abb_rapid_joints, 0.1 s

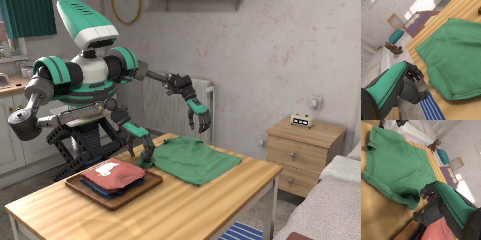R joints 66 49 -56 111 49 -70 18, 568 -145 52, 10 -14 -99, 84 54 0, 46, tips 15 16 124, 21 77 125, 4 78 125, -13 78 122, -28 80 109. L joints 66 47 -51 105 46 -76 39, 598 177 67, -1 -1 -100, -99 13 0, 36, tips 15 -21 124, 21 -72 125, 4 -73 125, -13 -73 121, -27 -75 110. Torso joints 170. Base. Camera 1447 -928 604, -61 72 -33, 76 65 -2
T_ROB_R: MoveAbsJ [65.6,48.9,-55.5,111.0,48.6,-70.0,18.0], vmax, fine, tool0;
T_ROB_R: g_MoveTo 46.4;
T_ROB_R: Set_thumb [14.7,16.2,124.0];
T_ROB_R: Set_index [20.9,77.3,125.0];
T_ROB_R: Set_middle [3.8,77.9,125.2];
T_ROB_R: Set_ring [-12.8,78.3,121.8];
T_ROB_R: Set_little [-27.6,80.4,109.4];
T_ROB_L: MoveAbsJ [65.7,47.1,-50.5,104.8,46.3,-76.0,38.5], vmax, fine, tool0;
T_ROB_L: g_MoveTo 36.0;
T_ROB_L: Set_thumb [15.3,-21.4,124.1];
T_ROB_L: Set_index [21.1,-72.2,125.5];
T_ROB_L: Set_middle [3.8,-72.7,125.2];
T_ROB_L: Set_ring [-12.7,-73.2,121.3];
T_ROB_L: Set_little [-27.5,-75.3,109.6];
Set_torso [170.4];
Set_base [0.0,0.0,0.0];

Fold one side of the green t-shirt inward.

T_ROB_R: MoveAbsJ [64.2,48.8,-56.1,110.4,47.3,-68.4,18.1], vmax, fine, tool0;
T_ROB_R: g_MoveTo 46.2;
T_ROB_R: Set_thumb [14.9,16.4,124.0];
T_ROB_R: Set_index [20.9,77.4,125.0];
T_ROB_R: Set_middle [3.8,77.6,125.2];
T_ROB_R: Set_ring [-12.8,78.4,121.8];
T_ROB_R: Set_little [-27.5,80.6,109.4];
T_ROB_L: MoveAbsJ [64.7,45.9,-51.4,103.9,42.9,-76.0,42.1], vmax, fine, tool0;
T_ROB_L: g_MoveTo 35.8;
T_ROB_L: Set_thumb [15.5,-21.2,124.1];
T_ROB_L: Set_middle [3.8,-72.8,125.2];
T_ROB_L: Set_ring [-12.7,-73.3,121.2];
T_ROB_L: Set_little [-27.5,-75.5,109.6];
Set_base [-0.1,0.0,0.0];
